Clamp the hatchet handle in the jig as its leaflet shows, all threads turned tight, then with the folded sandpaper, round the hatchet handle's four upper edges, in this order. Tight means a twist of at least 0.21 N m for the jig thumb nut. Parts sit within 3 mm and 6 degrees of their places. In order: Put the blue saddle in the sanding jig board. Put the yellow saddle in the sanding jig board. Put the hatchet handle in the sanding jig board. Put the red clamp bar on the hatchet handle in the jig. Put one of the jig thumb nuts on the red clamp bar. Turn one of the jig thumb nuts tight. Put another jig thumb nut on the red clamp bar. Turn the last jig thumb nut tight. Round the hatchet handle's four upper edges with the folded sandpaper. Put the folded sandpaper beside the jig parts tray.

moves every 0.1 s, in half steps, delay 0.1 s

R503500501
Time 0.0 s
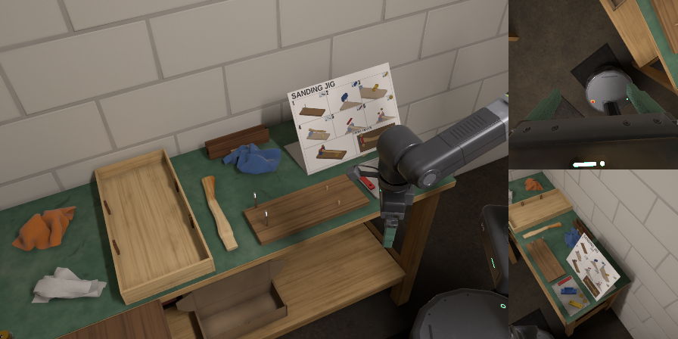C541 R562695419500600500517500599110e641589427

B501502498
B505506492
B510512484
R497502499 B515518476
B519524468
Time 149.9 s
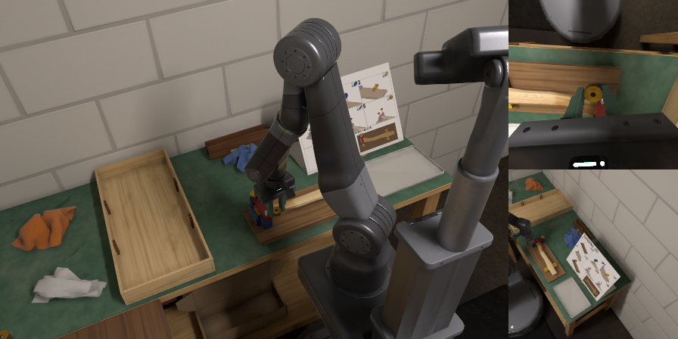C541 R496733468501600501417501445029e517590436

R490500498
hold
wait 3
R503500501
R504500503
hold
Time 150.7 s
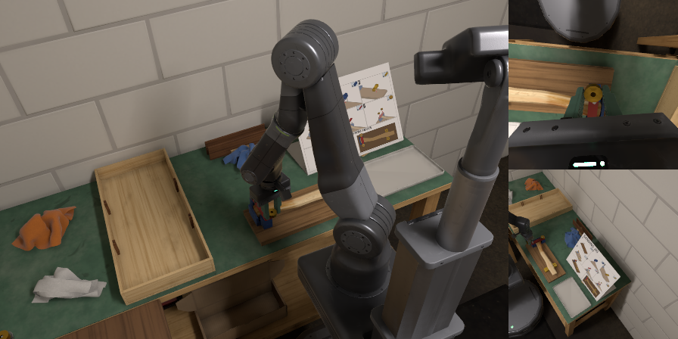C541 R495734467500600501417501444029e517590436

hold
hold
R489500519
R479502534
R479510534
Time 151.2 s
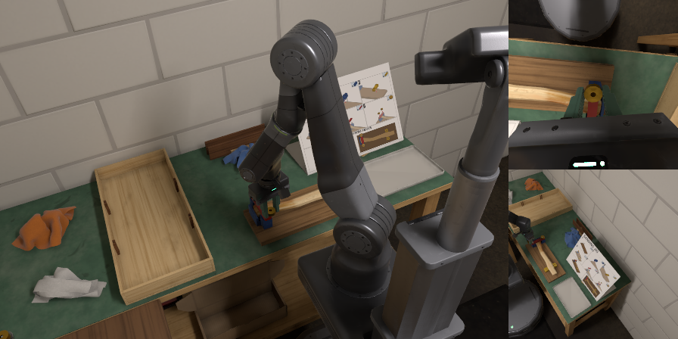C541 R492734471500600501417501444029e515591439

R485514525
R493516512
R500516504
R503516501
R502516499
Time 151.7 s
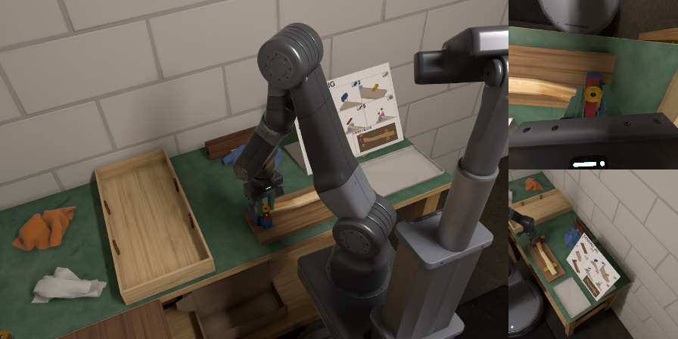C541 R490738475500600501417501444029e509595443

R502510499
hold
hold
R500502500501526502500
R500502500501558502500
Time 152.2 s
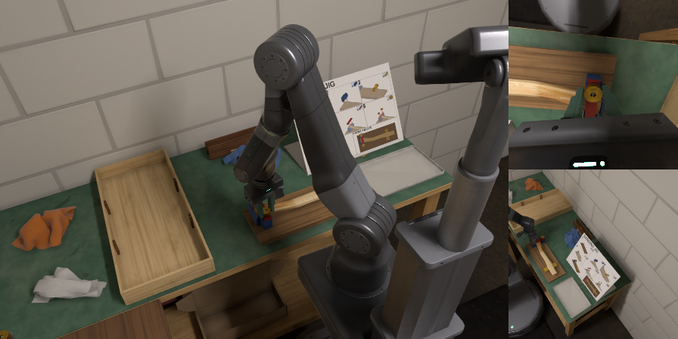C541 R490739474500600501413501451029e508595444

R500502500501586502500
R502502499501608502500
R502502499501618502500
R502502499501620502500
R502502499501620502500
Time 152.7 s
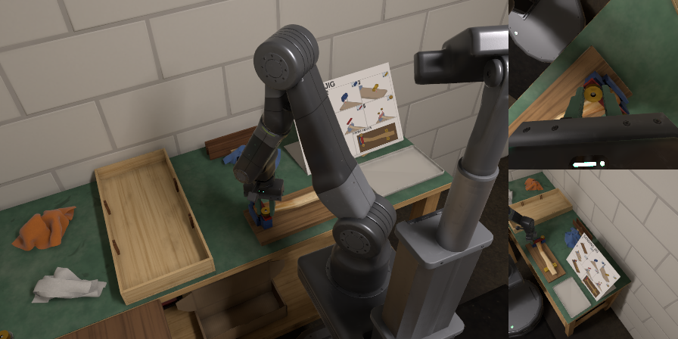C541 R490739474501600501410500545029e508595444

R502502499501618502500
R502502499501618502500
R502502499501620502500
R502502499501620502500
R502502499501620502500
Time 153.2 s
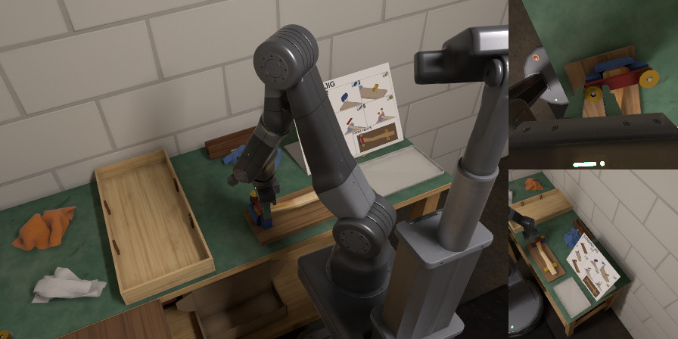C541 R490739475501600500500500600029e508595444

R502502499501620502500
R502502499503620501500
R502502499503620501500
R502502499501620502500
R500502500501620502500
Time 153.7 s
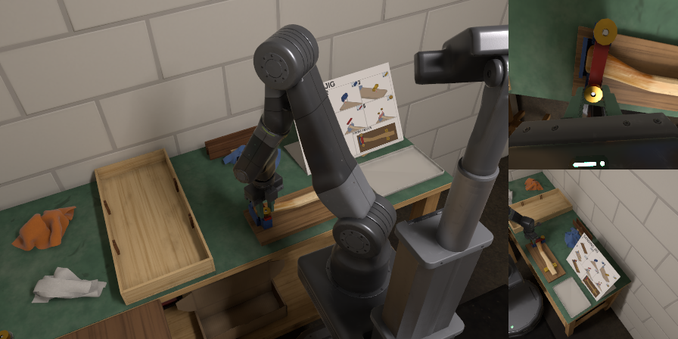C541 R490740475500600501590499543029e508595444

R500502500501618502500
R500502500501618502500
R500502500501620502500
R500502500501620502500
R500502500501620502500
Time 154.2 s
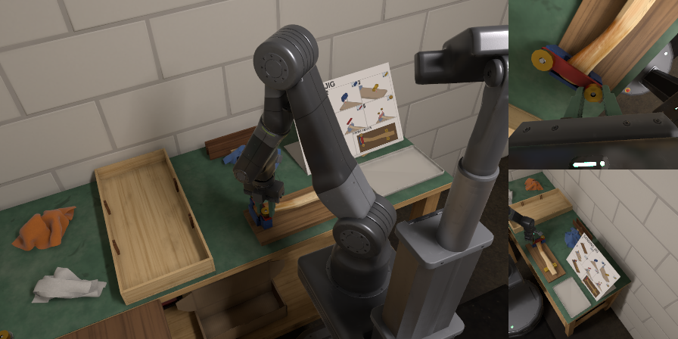C541 R490740475501600500579500438029e508595444

R500502500501620502500
R500502500501620502500
R500502500503620501500
R500502500503612501500
R500502500503574501500
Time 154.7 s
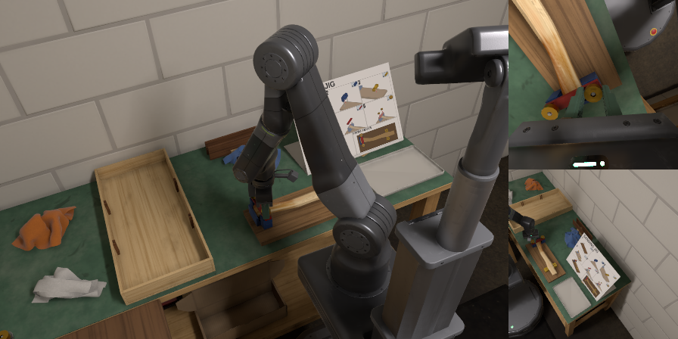C541 R490740474501600500481500402029e508596444

R500502500503532501500
R500502500503510501500
hold
hold
R502500499500500500500
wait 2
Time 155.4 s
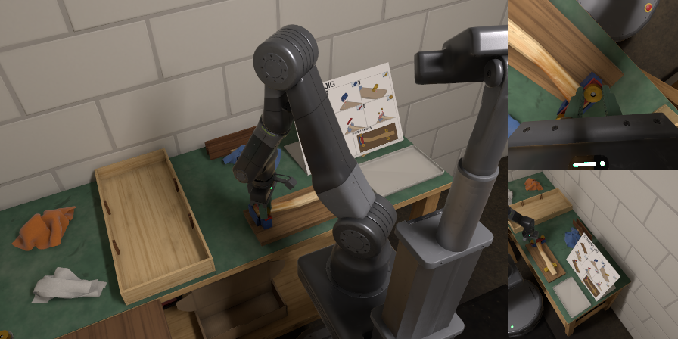C541 R490740474501600500467500406029e508596444

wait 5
R502500499500500500511
hold
hold
hold
hold
R503500501501484502500
R501500502501456502500
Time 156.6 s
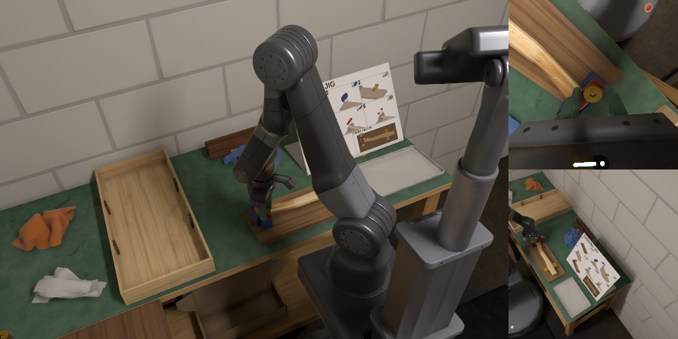C541 R490740474501600500468501405040e508595444

R501500502500426500500
R500500500500400500500
R502500499500388500500
R502500499500384500500
R502500499500382500500
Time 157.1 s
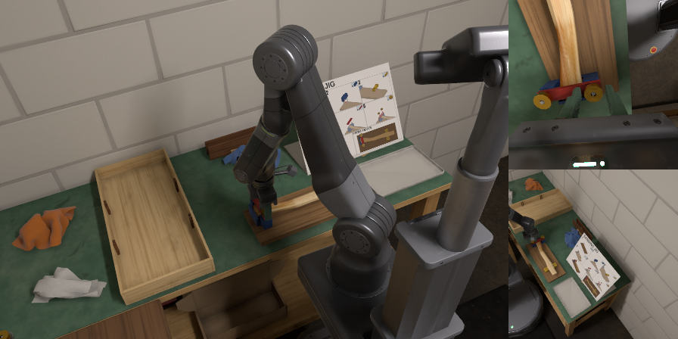C541 R490740475500600501549501413040e508596444

R503500501499382498500
R503500501499382498500
R502500499500382500500
R502500499500382500500
R502500499500382500500
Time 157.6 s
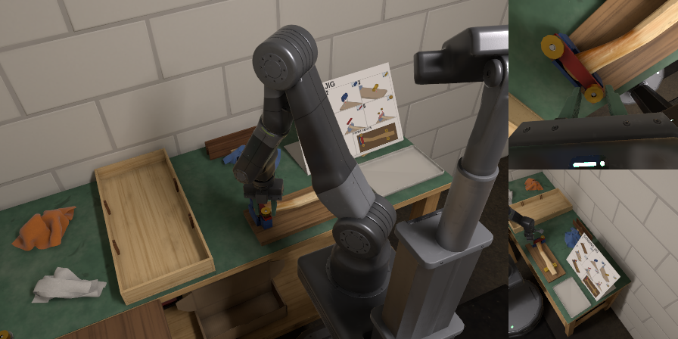C541 R490740475500600501600500506040e508596444

R503500501499382498500
R503500501499382498500
R502500499500382500500
R502500499500382500500
R502498499500382500500
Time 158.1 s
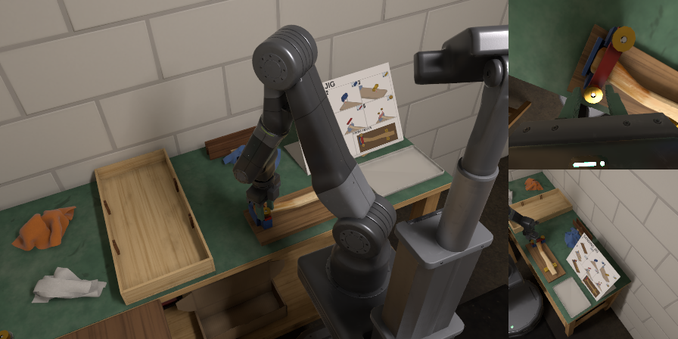C541 R490740474500600501539499592040e508596444

R502500499500382500500
R503500501500382500500
R503500501500382500500
R502500499500382500500
R502500499502382499500
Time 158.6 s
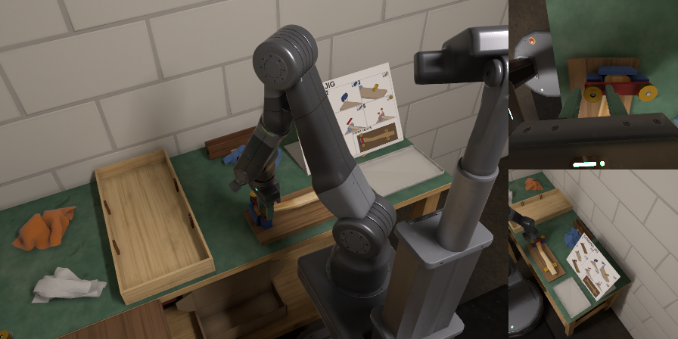C541 R490740475500600500434500575040e508596444

R502500499502382499500
R502498499499382498500
R503498501499382498500
R503500501500382500500
R502500499500394500500
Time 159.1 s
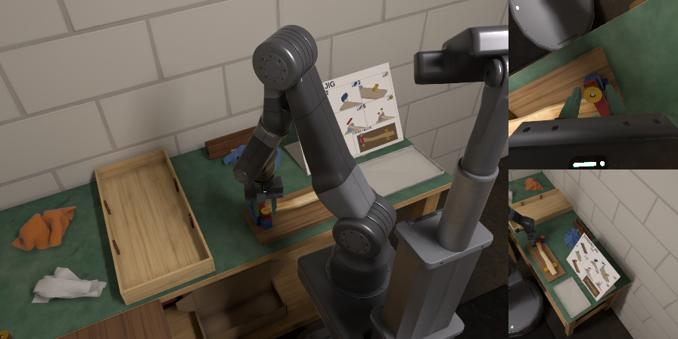C541 R490740475501600501404501474040e508596444

R502500499500416500500
R503500501500446500500
R503500501500478500500
hold
hold
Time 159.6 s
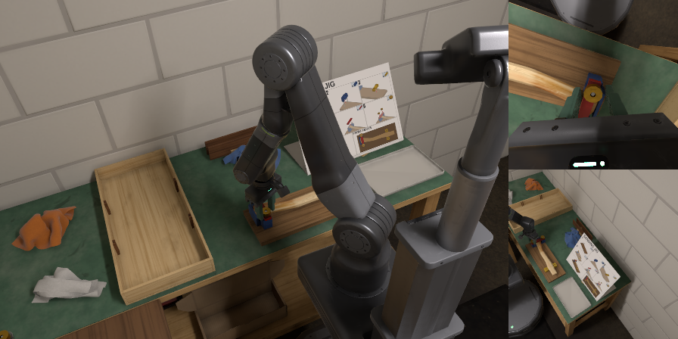C541 R490740475501600501431501428040e508596444

R502500499500500500460
hold
hold
hold
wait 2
R502500499501506502500
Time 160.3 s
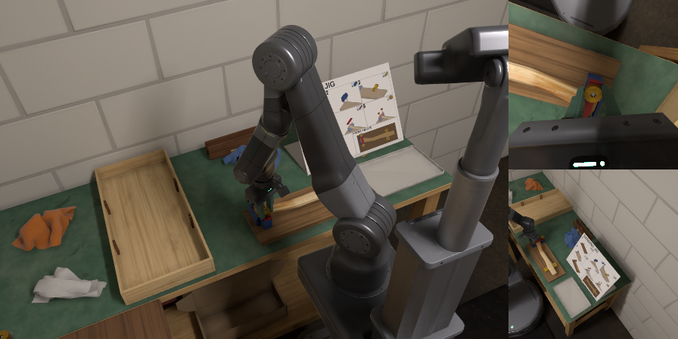C541 R490740474501600501431501428027e508596444

R502500499501530502500
R502500499500558500500
R502500499501588502500
R502500499501608502500
R502500499501616502500
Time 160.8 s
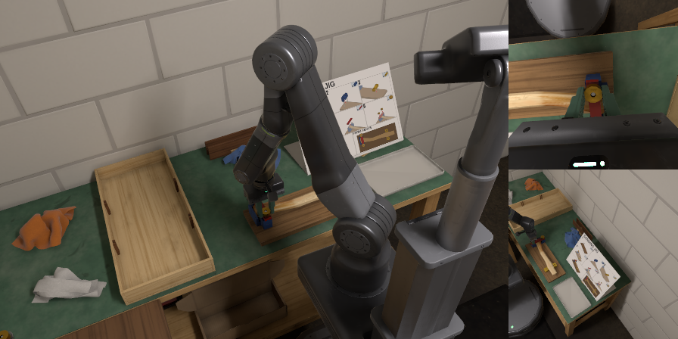C541 R490740474501600501402501482027e508596444

R502500499501618502500
R502500499501618502500
R500500500501618502500
R500500500501618502500
R500500500502618504500
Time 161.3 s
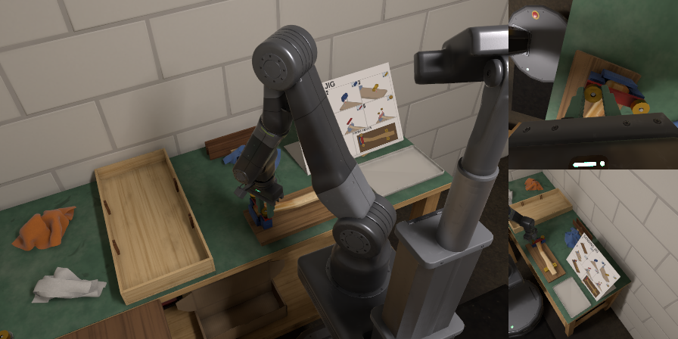C541 R490740474501600500441501580027e507596444

R500500500504620503500
R500500500503620501500
R500500500501618502500
R500500500503618501500
R501500502503618501500
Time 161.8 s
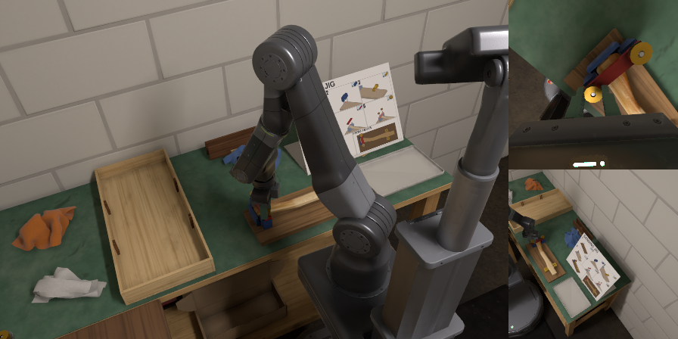C541 R490740474501600500547500588027e507596444

R501500502503618501500
R501500502503618501500
R501500502503618501500
R501500502503618501500
R501498502503618501500
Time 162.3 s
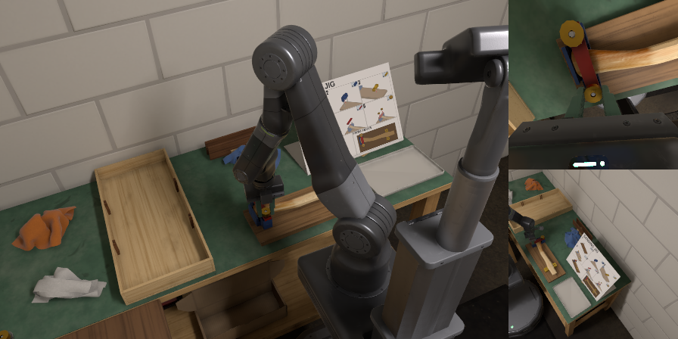C541 R490740474501600500600499497027e507596444

R501498502503618501500
R501498502503618501500
R501498502503618501500
R503498501503618501500
R503500501503618501500
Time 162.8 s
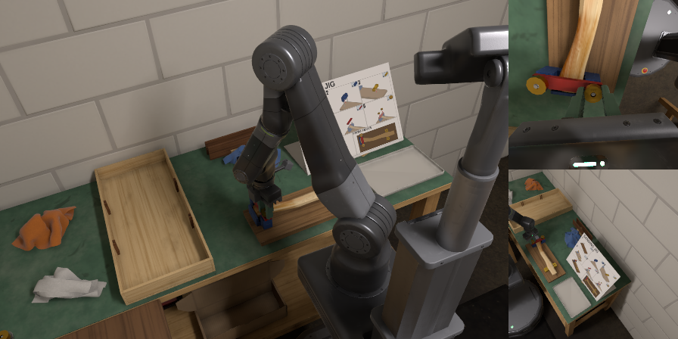C541 R490740474501600500541500409027e507596444

R503500501503614501500
R503500501503596501500
R503500501503570501500
R503498501503536501500
hold
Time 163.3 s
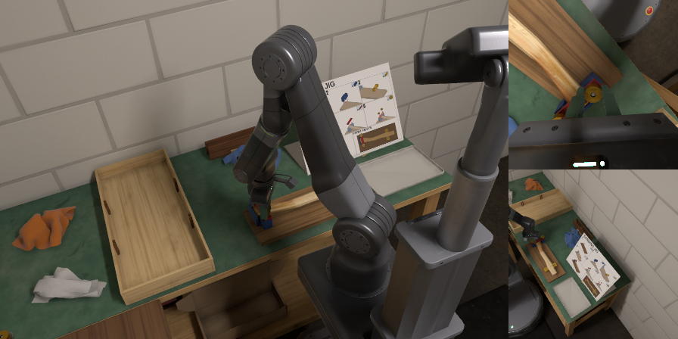C541 R490740474500600500468500405027e507596445

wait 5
R502496499502500499513
hold
hold
hold
R504500500501494502500
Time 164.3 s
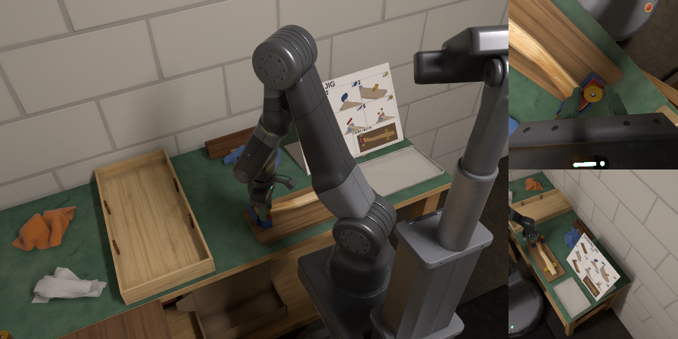C541 R490740474500600500467500405040e508596444

R503502501500470500500
R503500501500442500500
R502500499500414500500
R502500499500392500500
R502500499500384500500
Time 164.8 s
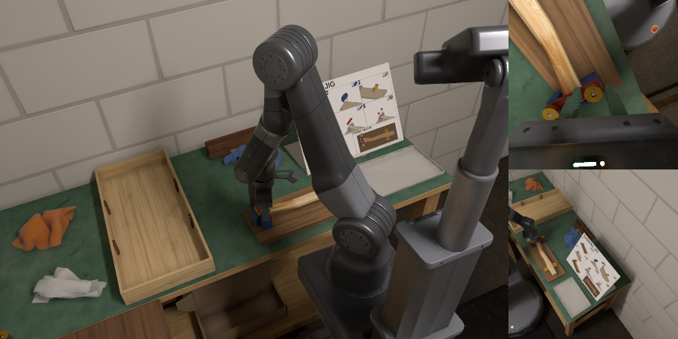C541 R490740474500600501518501402040e508596444

R503500501500382500500
R503498501500382500500
R502500499499382498500
R502500499499382498500
R502500499500382500500
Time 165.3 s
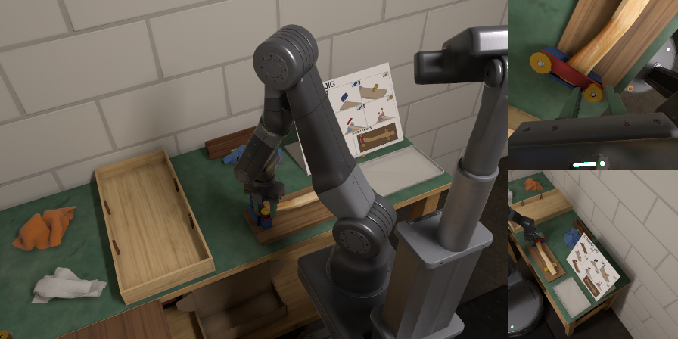C541 R490740474500600500596500473040e508596444

R503498501500382500500
R503500501500382500500
R502500499500382500500
R502500499500382500500
R502500499500382500500
